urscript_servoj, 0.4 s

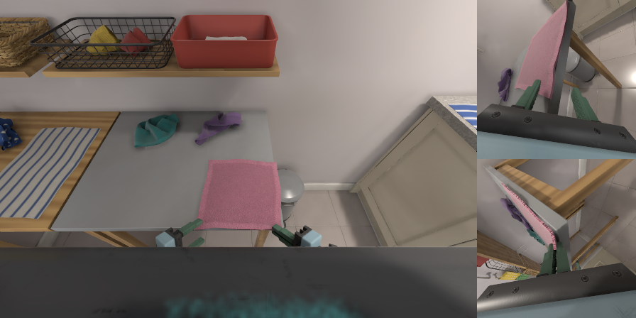R joints -17 27 -19 129 -146 27 86, 302 -114 18, 67 61 -42, -54 0 -84, 4. L joints -16 29 -20 125 -141 23 83, 303 121 -2, 66 -62 -42, -54 -1 -84, 60. Torso joints 485. Base. Head 0 52. Camera 130 0 581, 62 0 -79, 0 -100 0
servoj([-0.2890, 0.4743, -0.3362, 2.2589, -2.5503, 0.4769, 1.4999]) # right
rq_move(246) # right
servoj([-0.2753, 0.5026, -0.3490, 2.1864, -2.4651, 0.4074, 1.4454]) # left
rq_move(115) # left
set_torso([0.485])
set_base([0.000, 0.000, 0.0000])
set_head([-0.0004, 0.9060])

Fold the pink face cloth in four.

rq_move(233) # right
